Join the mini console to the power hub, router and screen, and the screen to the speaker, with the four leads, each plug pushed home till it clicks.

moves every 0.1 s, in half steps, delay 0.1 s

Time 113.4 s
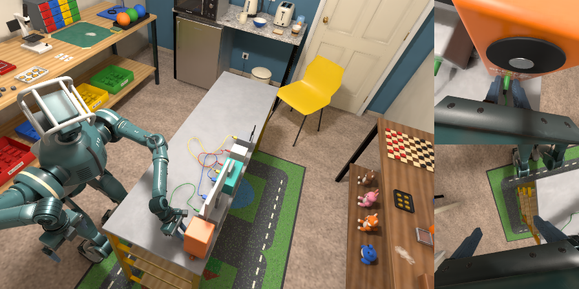C546 R400729339499600500538500593110e327691331 L495781373555581478463500407034e453726459

L500500500
hold
hold
hold
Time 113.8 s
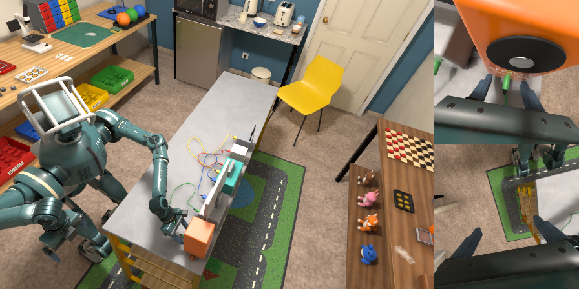C546 R400729339499600500538500593110e327691331 L495781373555581479463500407060e453726458

L500498500
L494488503
L483472506
L466446511
L450426518
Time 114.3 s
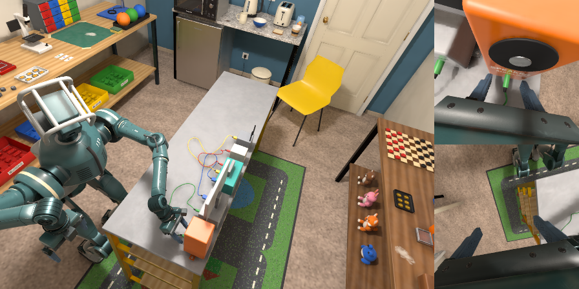C546 R400729339499600500538500593110e327691331 L494778374555581478463500407060e453724460

L435424525e499438530
L425432530
L419438533
L419442533
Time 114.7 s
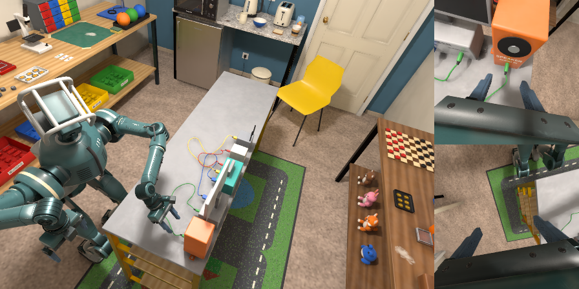C546 R400729339499600500538500593110e327691331 L479761380555581478463500407060e453710467

L424446531
L431452527
L449466520
L470480513
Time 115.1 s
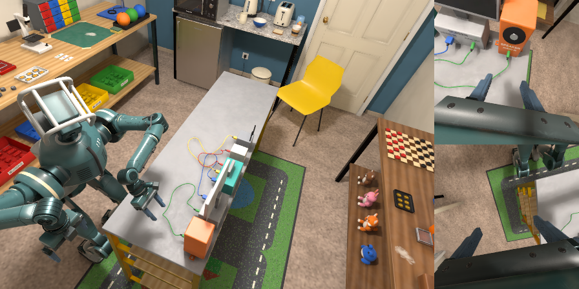C546 R400729339499600500538500593110e327691331 L463750386555581478463500407060e451702471

L487492504
L496496501
hold
L500500500
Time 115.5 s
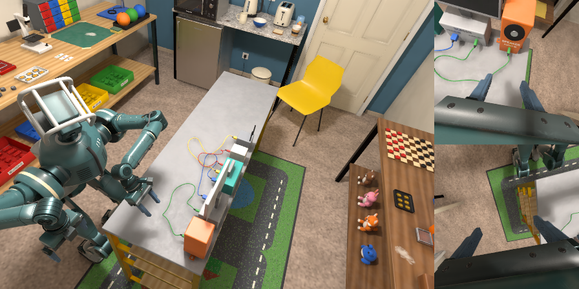C546 R400729339499600500538500593110e327691331 L461749387555581478463500407060e451701471

hold
hold
hold
L499502499
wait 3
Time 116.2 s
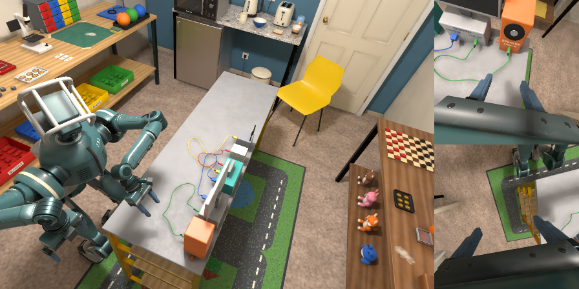C546 R400729339499600500538500593110e327691331 L460749387555581478463500407060e451701471

hold
hold
hold
hold
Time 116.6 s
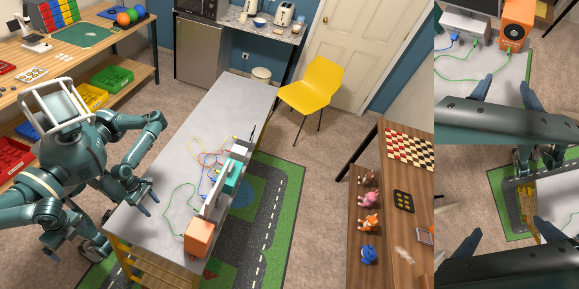C546 R400729339499600500538500593110e327691331 L460749387555581478463500407060e451701471

hold
hold
hold
hold
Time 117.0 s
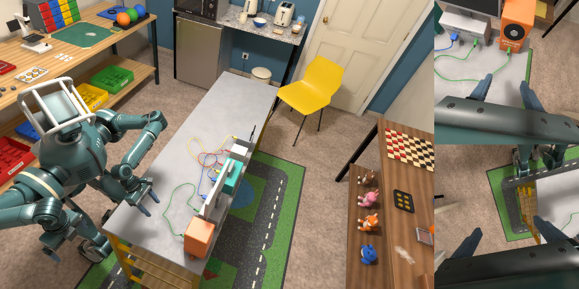C546 R400729339499600500538500593110e327691331 L460749387555581478463500407060e451701471

done
